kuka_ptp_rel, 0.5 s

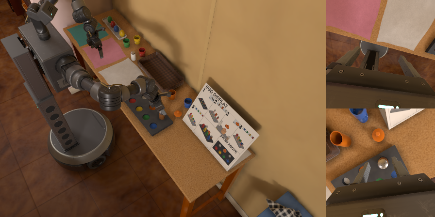R joints -6 109 -12 110 -52 -1 131, 420 -616 106, 32 -11 -94, -31 -95 0, 62. L joints 137 -9 -105 120 -45 29 -136, 313 -44 203, 0 0 -100, 0 -100 0, 110. Torso joints 676. Camera -174 -1389 1486, 35 46 -82, 80 -60 1

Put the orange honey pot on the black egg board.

R: PTP_REL {A1 -15.94, A2 5.55, A3 12.11, A4 -4.78, A5 2.75, A6 7.63, A7 -11.89}
R: GRIP(65.4)
L: PTP_REL {A1 0.05, A2 0.06, A3 0.07, A4 0.18, A5 0.01, A6 -0.08, A7 0.13}
